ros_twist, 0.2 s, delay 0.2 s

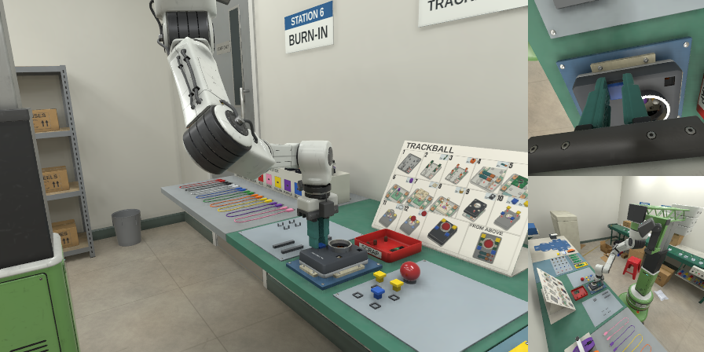R 571 -173 55, 0 0 -100, 100 2 0, 20. Base. Camera 15 -918 440, 47 86 -22, 87 -49 -5

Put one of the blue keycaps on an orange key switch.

twist: {linear: {x: 0.000, y: 0.000, z: 0.004}, angular: {x: 0.00, y: 0.00, z: 0.00}}
gripper: {position: 0.035}
cmd_vel: {linear: {x: 0.000, y: 0.000}, angular: {z: 0.00}}
